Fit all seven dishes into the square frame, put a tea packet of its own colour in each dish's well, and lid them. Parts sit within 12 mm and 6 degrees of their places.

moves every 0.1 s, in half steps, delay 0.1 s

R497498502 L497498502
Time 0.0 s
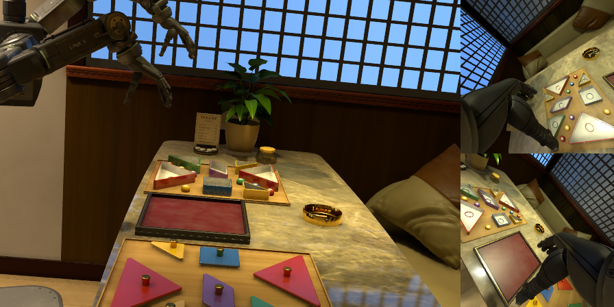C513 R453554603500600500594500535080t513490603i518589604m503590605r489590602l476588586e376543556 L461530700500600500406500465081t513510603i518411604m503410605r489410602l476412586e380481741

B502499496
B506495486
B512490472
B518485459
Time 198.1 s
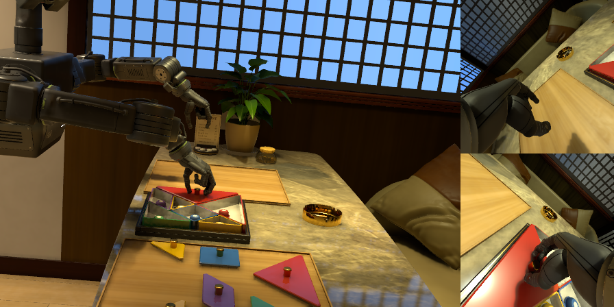C513 R489619632503600506600497503040t513512604i520563606m505564605r491535551l482533546e461559553 L483584692510599500401510498025t512487604i513434605m505463562r492466555l482467550e388550725

Rl500500501
Rt500503501r500499504l501499503
R497498499t500505501
R497490499t500506501
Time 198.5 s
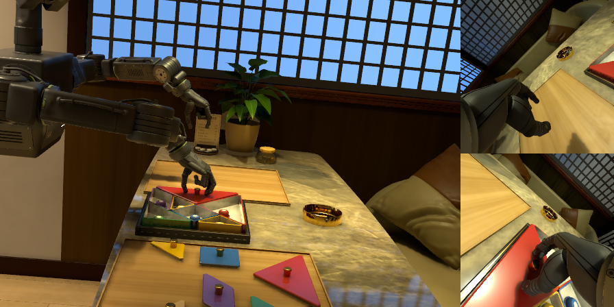C513 R489619632503600506600497503045t513506604i520564606m506564605r491534555l482532549e461559553 L483584692510599500401510498025t512487604i513434605m505463562r492466555l482467550e388550725

R499480498t500506500
R501462495t500502500i500499500m500499500e503468498
R503444486t500506499i499497499m500497499r500500499l500501499e506436494
R515438463t500502500i500501500m500501500r501500500l500501500e505416474
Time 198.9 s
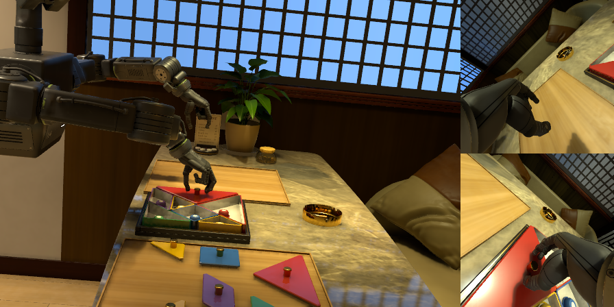C513 R489615631503600506600497503039t513512604i520564606m506564605r491534556l482532550e462554553 L483584692510599500401510498025t512487604i513434605m505463562r492466555l482467550e388550725

R535446430498500501500m500501500e503424444
R553462395i500502500e502450415
R566478371497500502500e497474392
R572488360r499500500e490484384
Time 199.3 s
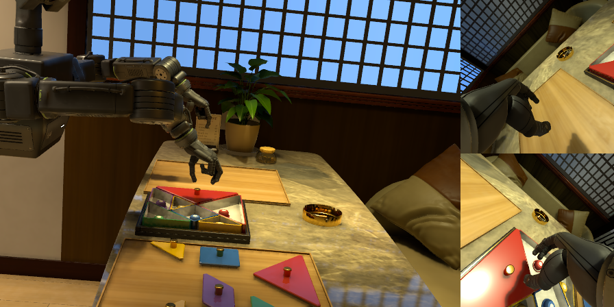C513 R495607620503600506600497503038t513514604i520565605m506564605r492534556l482533550e462544540 L483584692510599500401510498025t512487604i513434605m505463562r492466555l482467550e388550725

R573496355497500502500e483492384
R573498355e478492394
R573498355
R573498355497500499500
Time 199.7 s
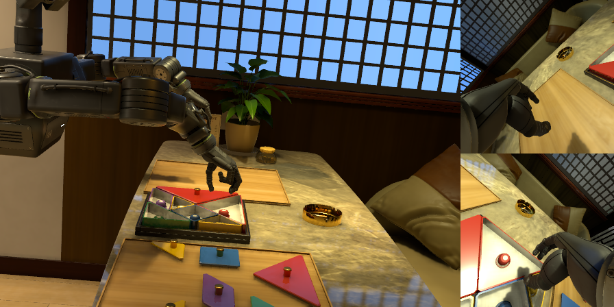C513 R508606596502600504600498503038t513514604i520565605m506564605r491533556l482533550e459542521 L483584692510599500401510498025t512487604i513434605m505463562r492466555l482467550e388550725

R575498354496500500500
R575498354e469500430
R575498354
R573498355498502501500
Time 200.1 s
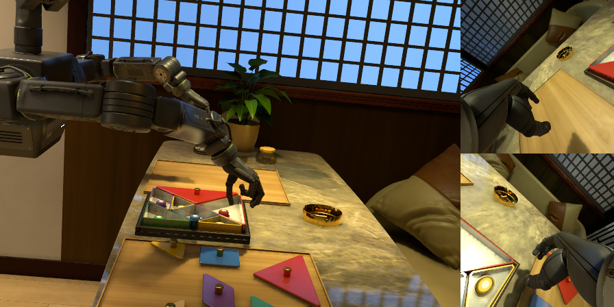C513 R521606571501600503600499503038t513514604i520565605m506564605r491533556l482533550e454543508 L483584692510599500401510498025t512487604i513434605m505463562r492466555l482467550e388550725

R573498355497502499500
R573502355496502500500
R573508355e491516485
R566522371
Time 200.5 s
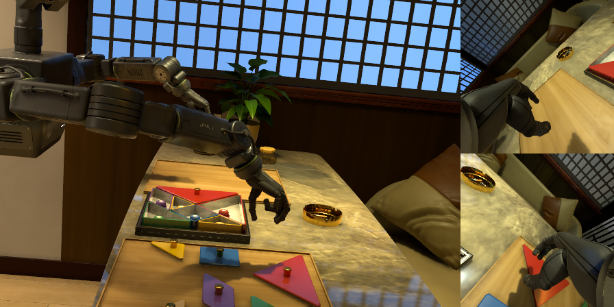C513 R534606547500600501600500503038t513514604i520565605m506564605r491533556l482533550e451545502 L483584692510599500401510498025t512487604i513434605m505463562r492466555l482467550e388550725

R552542396497500499500
R533558431
R516564465
R507558489
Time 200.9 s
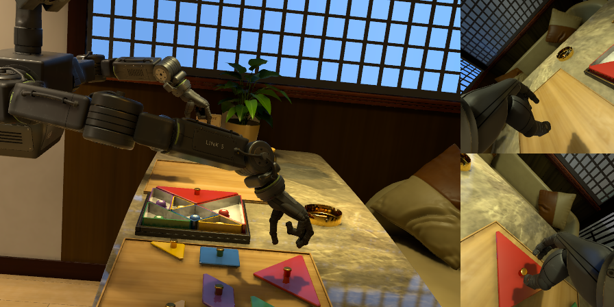C513 R543613530500600500600500503038t513514604i520565605m506564605r491533556l482533550e452552503 L483584692510599500401510498025t512487604i513434605m505463562r492466555l482467550e388550725

R502544499
R498528501
hold
hold
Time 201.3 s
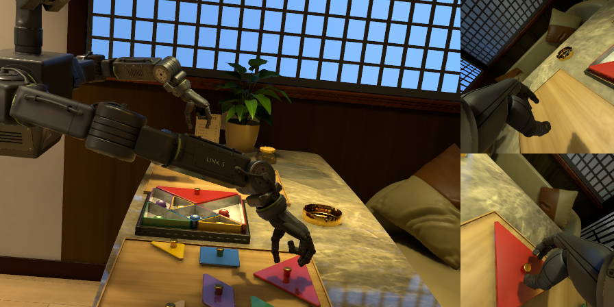C513 R544621530500600500600500503038t513514604i520565605m506564605r491533556l482533550e452555504 L483584692510599500401510498025t512487604i513434605m505463562r492466555l482467550e388550725

R497500499
hold
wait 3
R497498502
hold
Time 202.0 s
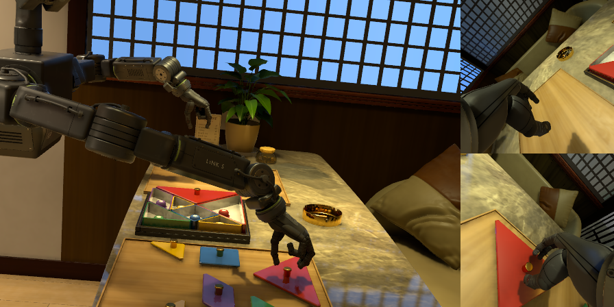C513 R543621530500600500600500503038t513514604i520565605m506564605r491533556l482533550e452555504 L483584692510599500401510498025t512487604i513434605m505463562r492466555l482467550e388550725

hold
hold
R497508499t500503500i500497500m500498500
R497516499t500505500i500495500m500495500
R499526498i500495500
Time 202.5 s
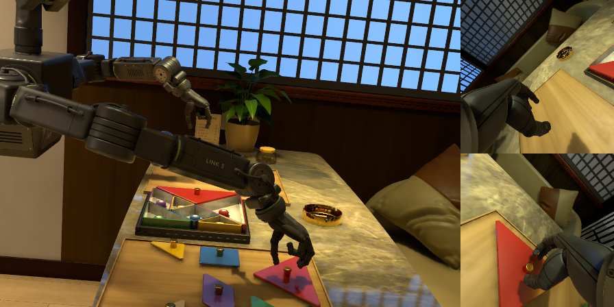C513 R543622530500600500600500503035t513515604i520563605m506563605r491533556l482533550e452556504 L483584692510599500401510498025t512487604i513434605m505463562r492466555l482467550e388550725

R499526498t500504500i500495500m500495500
R497524499t500504500i500495500m500495500
R497516499i500495500m500495500
Rt500504500i500495500m500495500
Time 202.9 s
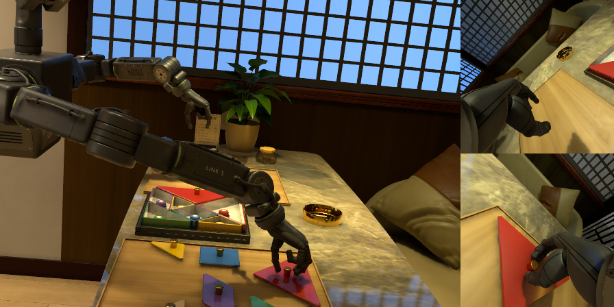C513 R543626530500600500600500503023t513520604i520556605m506556605r491533556l482533550e453558505 L483584692510599500401510498025t512487604i513434605m505463562r492466555l482467550e388550725

Rt500504500i500495500m500495500
Rt500504500i500495500m500495500
Rt500504500i500495500m500495500
Rt500505500i500496500
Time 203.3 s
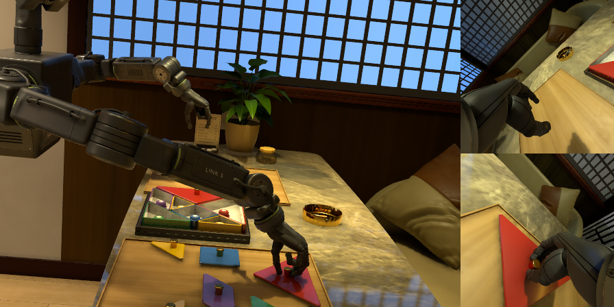C513 R543627530500600500600500503014t513524604i520550605m506551605r491533556l482533550e453558506 L483584692510599500401510498025t512487604i513434605m505463562r492466555l482467550e388550725

Rt500505500m500501500
Rt500502499m500499499
Rt500507498i499496499m499495498r500500499l500500499
R497496499t501511496i499494497m499493497r500500497l500500498
R497486499t501513496i499493497m499493497l501500498
